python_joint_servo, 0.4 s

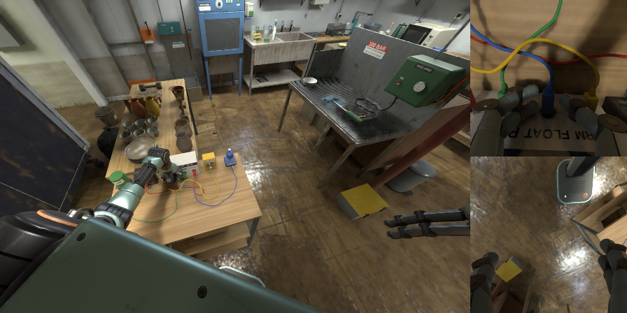R joints 13 120 139 -60 77 132, 314 -326 489, 0 0 -100, 0 100 0, 126, tips 0 -75 146, 12 74 147, -12 74 147. L joints 10 33 70 30 -75 -66, 475 506 60, 12 8 -99, -56 83 0, 26, tips 0 22 146, 12 -21 147, -12 -21 147. Torso joints 927. Base. Camera 126 24 824, 61 20 -77, 31 -95 0
right.servo_j([0.223, 2.096, 2.426, -1.047, 1.345, 2.305])
right.gripper.move(0.126)
right.move_thumb(0.000, -0.075, 0.146)
right.move_index(0.012, 0.074, 0.147)
right.move_middle(-0.012, 0.074, 0.147)
left.servo_j([0.168, 0.579, 1.224, 0.519, -1.316, -1.153])
left.gripper.move(0.026)
left.move_thumb(0.000, 0.022, 0.146)
left.move_index(0.012, -0.021, 0.147)
left.move_middle(-0.012, -0.021, 0.147)
torso.move(0.927)
base.move(0.000, 0.000, 0.000)

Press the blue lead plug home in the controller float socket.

left.servo_j([0.175, 0.578, 1.215, 0.517, -1.314, -1.158])
left.gripper.move(0.000)
left.move_thumb(0.000, 0.014, 0.146)
left.move_index(0.012, -0.012, 0.147)
left.move_middle(-0.012, -0.013, 0.147)
